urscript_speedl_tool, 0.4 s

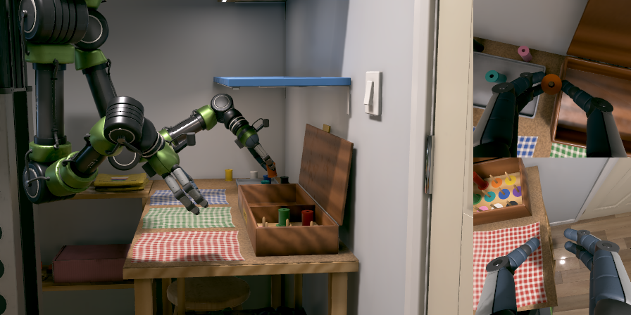R -82 265 1225, 61 79 0, 0 1 -100, 38, tips 0 -29 146, 12 27 146, -12 27 147. L 103 286 1853, 59 80 12, 19 0 -98, 21, tips 0 20 145, 12 -19 146, -12 -18 147. Base. Camera 410, 0 14 99, 100 1 0

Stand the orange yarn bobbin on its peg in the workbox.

speedl(in_tool([0.000, 0.001, 0.000, 0.00, 0.00, 0.00]), a=5) # right
rq_move(178) # right
set_thumb([0.000, 0.000, 0.000]) # right
set_index([0.000, 0.000, 0.000]) # right
set_middle([0.000, 0.000, 0.000]) # right
speedl(in_tool([-0.005, 0.182, -0.004, 0.00, 0.01, 0.00]), a=5) # left
rq_move(242) # left
set_thumb([0.000, 0.000, 0.000]) # left
set_index([0.000, 0.000, 0.000]) # left
set_middle([0.000, 0.000, 0.000]) # left
set_base([0.000, 0.000, 0.000])
